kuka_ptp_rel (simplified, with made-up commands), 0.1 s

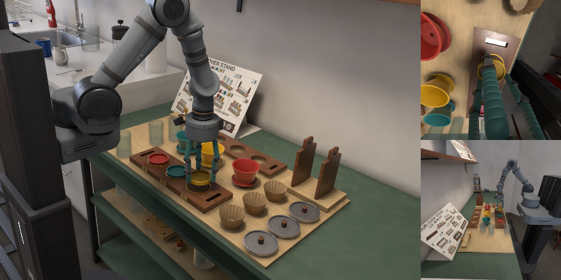R joints 96 -78 33 129 -5 21 11, 323 -244 864, 0 0 -100, -57 -82 0, 72. Torso joints 770. Base. Camera -358 -974 1500, 62 63 -46, 73 -68 5

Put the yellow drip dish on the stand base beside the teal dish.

PTP_REL {A1 0.47, A2 -0.39, A3 1.89, A4 0.24, A5 0.73, A6 -2.45, A7 0.45}
GRIP(66.3)
